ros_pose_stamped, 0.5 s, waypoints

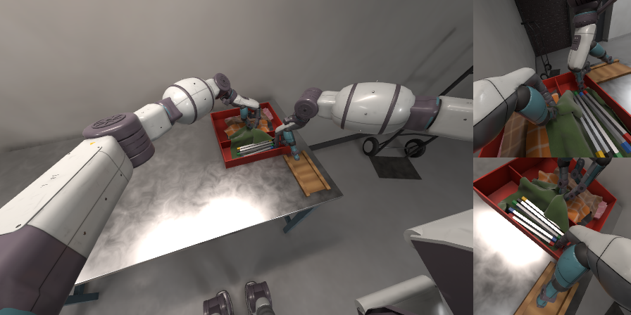R 566 -355 57, -49 -5 -87, 85 19 -49, 86, tips 21 -14 152, 22 131 152, 9 54 93. L 743 -252 81, -30 -15 -94, -9 99 -13, 0, tips 20 -48 151, 25 -66 153, 8 -56 79. Base. Head -14 54. Camera 163 -18 673, 56 -14 -81, -25 -97 0
right_pose: {position: {x: 0.5659, y: -0.3552, z: 0.0567}, orientation: {x: -0.612, y: -0.749, z: 0.181, w: 0.179}}
right_gripper: {position: 0.0857}
right_thumb: {thumb_x: 0.0211, thumb_y: -0.0136, thumb_z: 0.1519}
right_index: {index_x: 0.0218, index_y: 0.1309, index_z: 0.1523}
right_middle: {middle_x: 0.0088, middle_y: 0.0541, middle_z: 0.0926}
left_pose: {position: {x: 0.7426, y: -0.2521, z: 0.0812}, orientation: {x: 0.036, y: -0.984, z: 0.071, w: 0.157}}
left_gripper: {position: 0.0000}
left_thumb: {thumb_x: 0.0199, thumb_y: -0.0480, thumb_z: 0.1515}
left_index: {index_x: 0.0253, index_y: -0.0663, index_z: 0.1533}
left_middle: {middle_x: 0.0085, middle_y: -0.0558, middle_z: 0.0787}
base: {forward: 0.0000, left: 0.0000, turn_left: 0.000}
head: {pan: -0.250, tilt: 0.951}

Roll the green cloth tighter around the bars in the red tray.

right_pose: {position: {x: 0.5552, y: -0.3553, z: 0.0551}, orientation: {x: -0.611, y: -0.747, z: 0.186, w: 0.184}}
right_gripper: {position: 0.0843}
right_thumb: {thumb_x: 0.0212, thumb_y: -0.0136, thumb_z: 0.1521}
right_index: {index_x: 0.0226, index_y: 0.1278, index_z: 0.1533}
right_middle: {middle_x: 0.0088, middle_y: 0.0541, middle_z: 0.0924}
left_pose: {position: {x: 0.7430, y: -0.2522, z: 0.0812}, orientation: {x: 0.036, y: -0.984, z: 0.071, w: 0.157}}
left_thumb: {thumb_x: 0.0248, thumb_y: -0.0755, thumb_z: 0.1398}
left_index: {index_x: 0.0300, index_y: -0.0407, index_z: 0.1410}
base: {forward: 0.0000, left: 0.0001, turn_left: 0.000}
head: {pan: -0.248, tilt: 0.951}
